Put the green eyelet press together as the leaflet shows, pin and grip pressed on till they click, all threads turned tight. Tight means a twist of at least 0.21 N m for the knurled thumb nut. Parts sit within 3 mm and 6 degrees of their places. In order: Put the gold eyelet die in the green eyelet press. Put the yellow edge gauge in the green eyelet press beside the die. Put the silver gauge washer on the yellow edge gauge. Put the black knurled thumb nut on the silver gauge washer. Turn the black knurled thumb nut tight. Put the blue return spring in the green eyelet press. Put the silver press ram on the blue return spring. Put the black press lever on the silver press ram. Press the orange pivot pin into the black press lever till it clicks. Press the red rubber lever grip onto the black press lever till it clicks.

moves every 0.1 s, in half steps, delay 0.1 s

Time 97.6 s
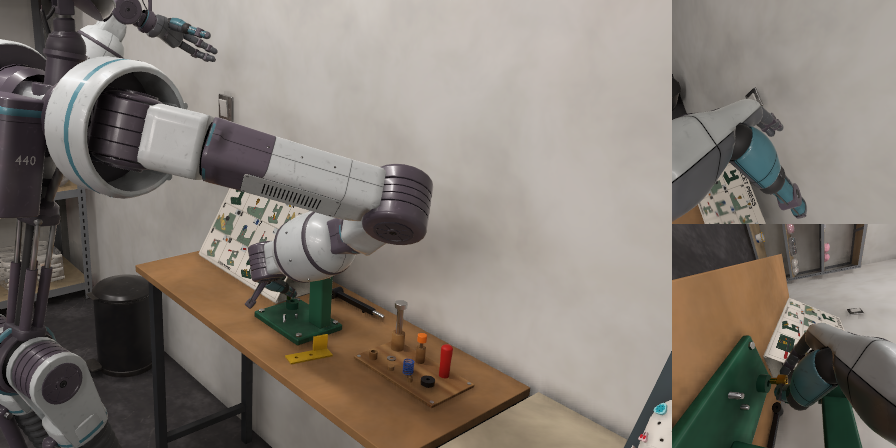C520 R480694657555567550438492578006t521540653i524578655m509556579e533596541 L411553768596527490504455411119t521514652i530370654m506370654e305618706

Rt504521493
hold
hold
R508502506501500502500
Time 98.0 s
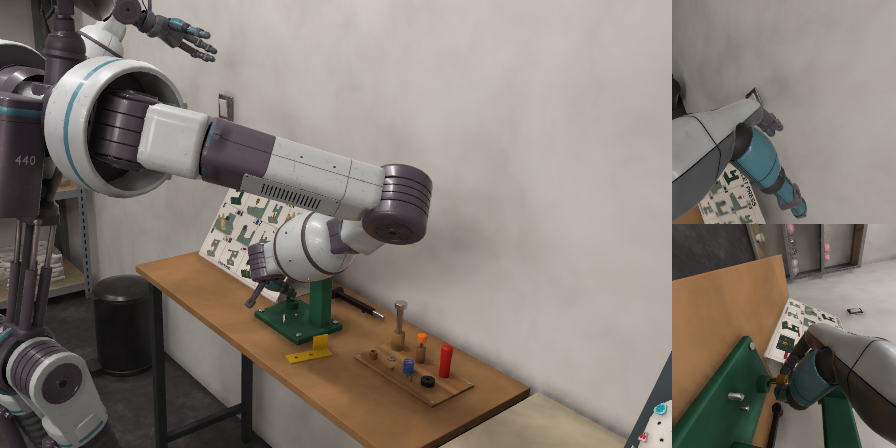C520 R480694657555567550438492578006t522540653i524577655m509556579e533596541 L411553768596527490504455411119t521514652i530370654m506370654e305618706

R515504511503498503500
R513508510
R507512505e498500504
R504512502e498502507
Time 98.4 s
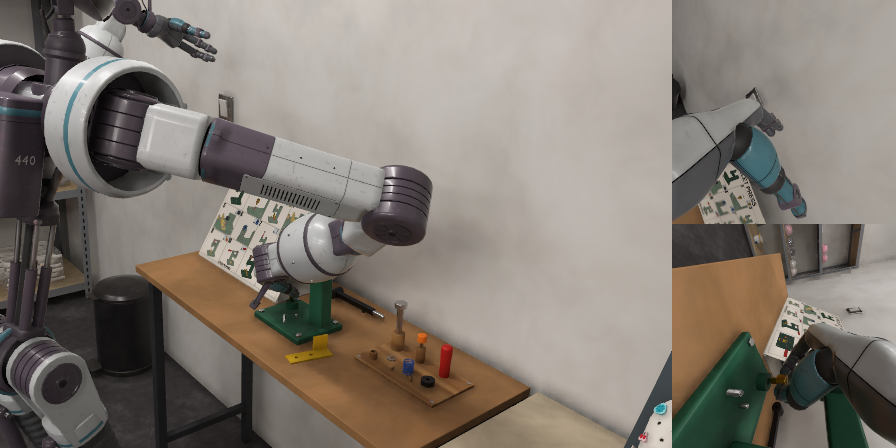C520 R482695659554567551438491578006t522540653i524577655m509556579e533597540 L411553768596527490504455411119t521514652i530370654m506370654e305618706

R501510502
hold
hold
R500498500
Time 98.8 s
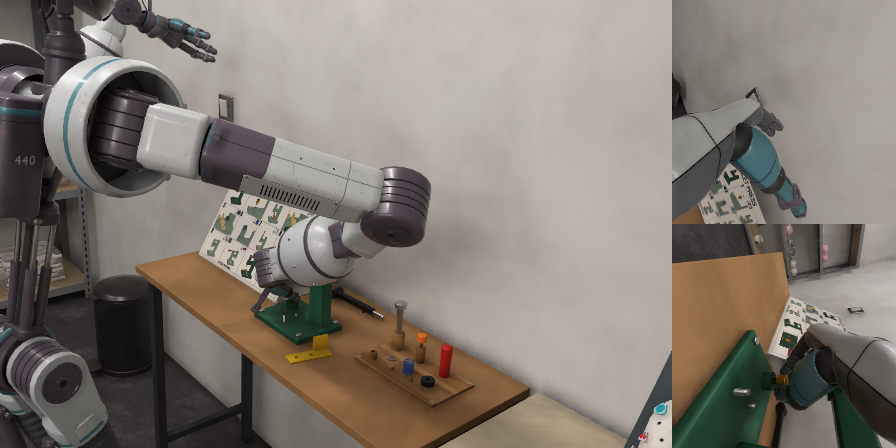C520 R483697659554567551438491578006t522540653i524577655m509556579e533597541 L411553768596527490504455411119t521514652i530370654m506370654e305618706

hold
R500502500
R500508500
R500514500
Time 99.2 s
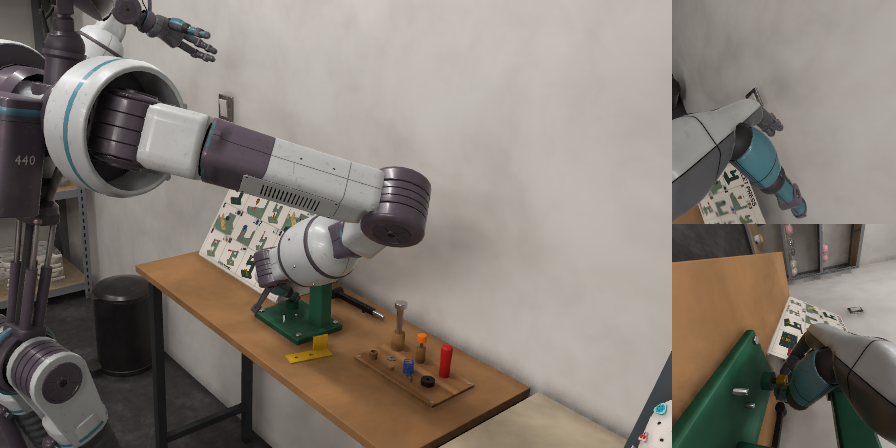C520 R483698659554567551438490578006t522540653i524577655m509556579e533597541 L411553768596527490504455411119t521514652i530370654m506370654e305618706

R500514500
R500508500
hold
R499500498
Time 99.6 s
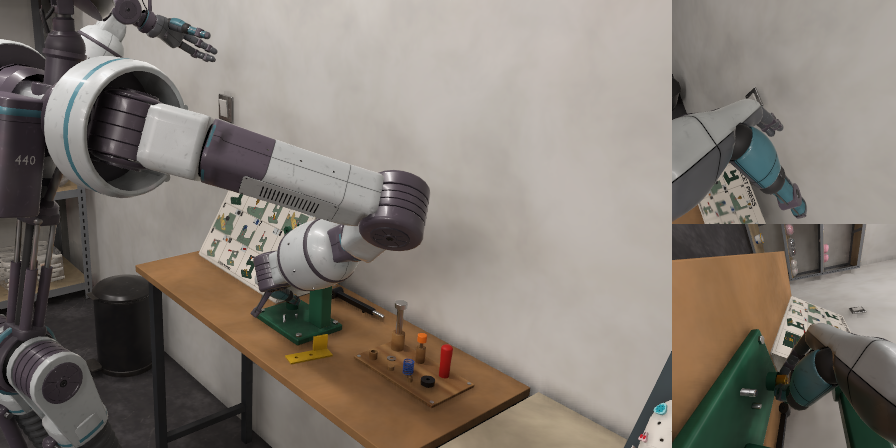C520 R483700659554567551438491578006t522540653i524577655m509556579e533599541 L411553768596527490504455411119t521514652i530370654m506370654e305618706

hold
hold
hold
R500500500t502511497i501489497
